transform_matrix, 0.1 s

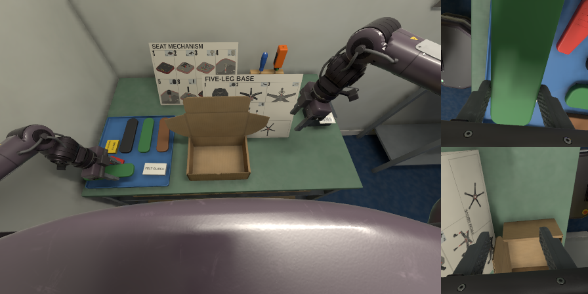R 476 -278 1070, 0 20 -98, -100 0 0, 60. L 371 415 895, 3 -25 -97, 99 10 0, 56. Base. Camera 119 0 1572, 46 -2 -89, -3 -100 0
right matrix: 0.001 -1.000 -0.001 0.476 -0.980 -0.001 0.200 -0.278 -0.200 0.001 -0.980 1.070; gripper: 0.060
left matrix: -0.101 0.995 0.026 0.371 0.961 0.104 -0.254 0.415 -0.256 0.000 -0.967 0.895; gripper: 0.056
base: 0.000 0.000 0.000

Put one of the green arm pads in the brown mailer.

right matrix: 0.000 -1.000 -0.002 0.476 -0.980 -0.001 0.201 -0.279 -0.201 0.002 -0.980 1.070
left matrix: -0.088 0.996 0.023 0.367 0.966 0.091 -0.243 0.372 -0.244 0.000 -0.970 0.915; gripper: 0.050
